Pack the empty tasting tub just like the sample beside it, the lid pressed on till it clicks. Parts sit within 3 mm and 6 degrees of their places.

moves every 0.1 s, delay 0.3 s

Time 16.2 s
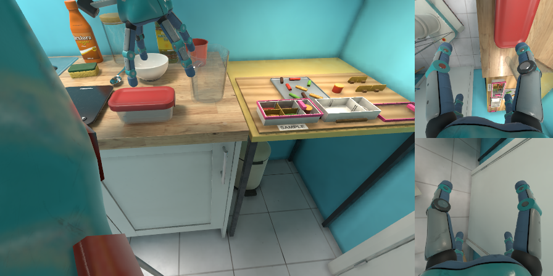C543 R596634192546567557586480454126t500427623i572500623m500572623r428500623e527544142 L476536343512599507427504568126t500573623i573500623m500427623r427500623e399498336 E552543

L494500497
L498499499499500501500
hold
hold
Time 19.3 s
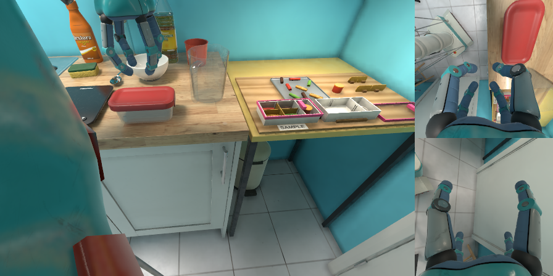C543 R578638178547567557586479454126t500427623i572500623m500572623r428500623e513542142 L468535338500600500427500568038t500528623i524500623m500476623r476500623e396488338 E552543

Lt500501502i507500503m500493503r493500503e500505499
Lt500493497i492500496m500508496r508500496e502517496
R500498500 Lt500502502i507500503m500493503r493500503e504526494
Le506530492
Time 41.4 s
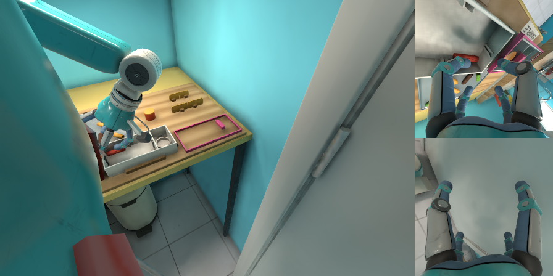C543 R578638178547567557586479454126t500427623i572500623m500572623r428500623e513542142 L434580334437577487520500402066t500539623i539500623m500460623r461500623e405502339 E552543

L499491500i502500500
L499491500i499500500
L500494500i498500500
L500497500i498500500
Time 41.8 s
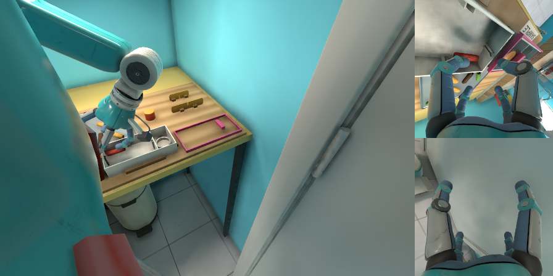C543 R578638178547567557586479454126t500427623i572500623m500572623r428500623e513542142 L434579334437576487520500402066t500539623i542500623m500460623r461500623e405501339 E552543

L500498500
hold
hold
hold
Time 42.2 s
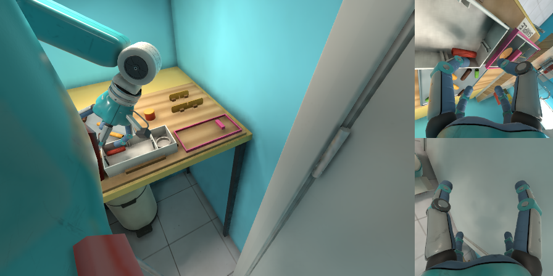C543 R578638178547567557586479454126t500427623i572500623m500572623r428500623e513542142 L434576334437576487520500402066t500539623i541500623m500460623r461500623e404500340 E552543

L496501497
L492503495
L493505496
L497507498
L500506500
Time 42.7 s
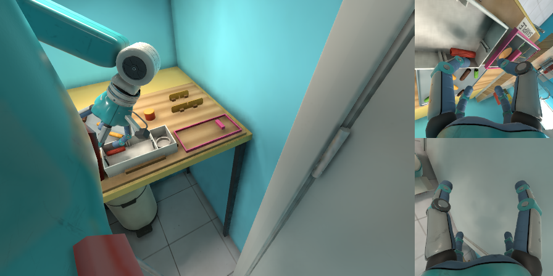C543 R578638178547567557586479454126t500427623i572500623m500572623r428500623e513542142 L433577334437576487520500402066t500539623i540500623m500460623r461500623e404500339 E552543

L500503500501500500500
L500501500
hold
L501500501
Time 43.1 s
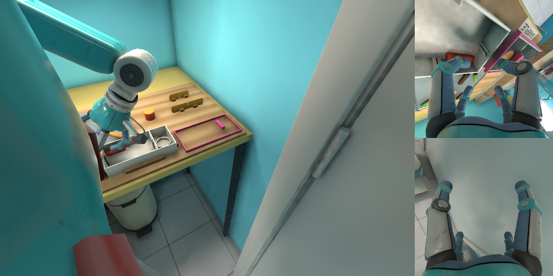C543 R578638178547567557586479454126t500427623i572500623m500572623r428500623e513542142 L432579333437576487520500402066t500539623i539500623m500460623r461500623e403500339 E552543

L503500501i503500500
L503499502
L503499502
L503499502i504500501
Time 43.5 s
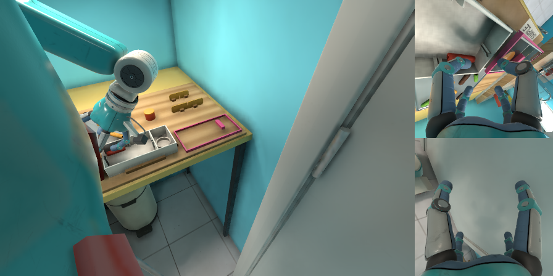C543 R578638178547567557586479454126t500427623i572500623m500572623r428500623e513542142 L432580333437577488520500402066t500539623i538500623m500460623r461500623e403501338 E552543

L503500501
L502500501
L501499500i504500501
L500496500i505500501
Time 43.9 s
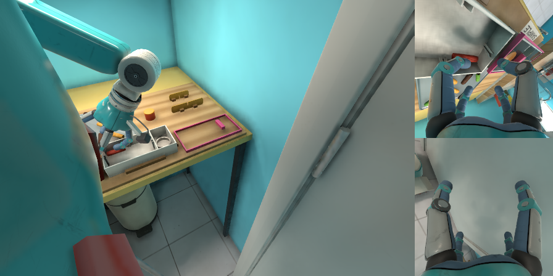C543 R578638178547567557586479454126t500427623i572500623m500572623r428500623e513542142 L433580334437577488520500402066t500539623i539500623m500460623r461500623e404502339 E552543

L500494500
L500492500i503500500
L500491500i499500499
L500493500i498500499
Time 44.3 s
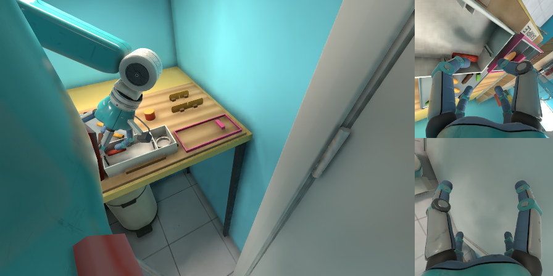C543 R578638178547567557586479454126t500427623i572500623m500572623r428500623e513542142 L434579334437577488520500402066t500539623i541500624m500460623r461500623e405502339 E552543

hold
Li499500500
hold
hold
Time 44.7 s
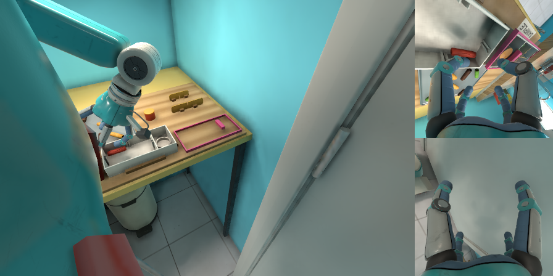C543 R578638178547567557586479454126t500427623i572500623m500572623r428500623e513542142 L434577334437577488520500402066t500539623i541500623m500460623r461500623e404500339 E552543

Le498503497
Le494511490
Le491519484
Le491522481
L499499500e493522480
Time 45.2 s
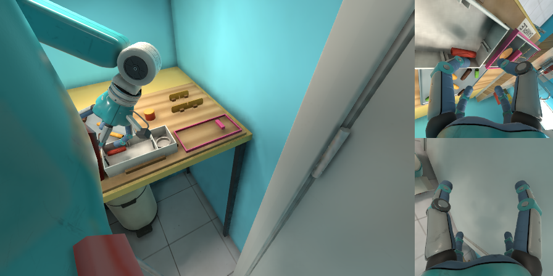C543 R578638178547567557586479454126t500427623i572500623m500572623r428500623e513542142 L434577334437577488520500402066t500539623i540500623m500460623r461500623e404500339 E552543

Le495519481
hold
hold
hold
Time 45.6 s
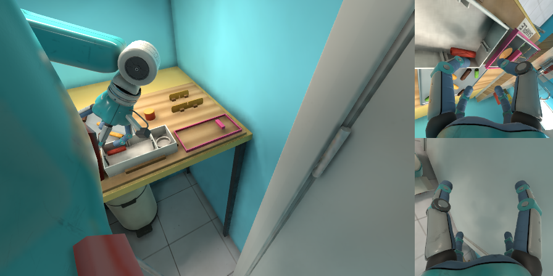C543 R578638178547567557586479454126t500427623i572500623m500572623r428500623e513542142 L434576334437577487520500402066t500539623i540500623m500460623r461500623e401509332 E552543

L499496505500492493500t500491500i492500500m500508500r508500500
L498493509500483486500t500488500i488500500m500512500r512500500e480482496
L496491513501474479500t500487500i488500500m500512500r512500500e469477487
L496492515503468474500t500489500i488500500m500512500r512500500
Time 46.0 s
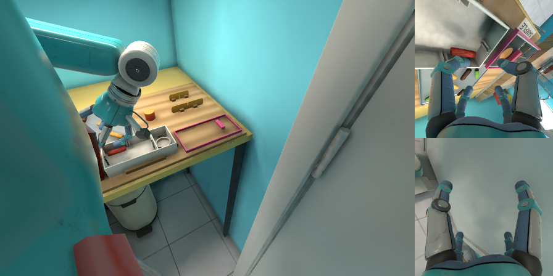C543 R578638178547567557586479454126t500427623i572500623m500572623r428500623e513542142 L434577334438577487521500402065t500539623i540500623m500460623r461500623e400511329 E552543

L495492517506465472500t500494500i495500500m500505500r505500500
L494493517508465473500t500496500i495500500m500505500r505500500
L494495518510466476500t500497499i496500499m500504499r504500499
L494497517512467478500t500490495i486500494m500514494r514500494
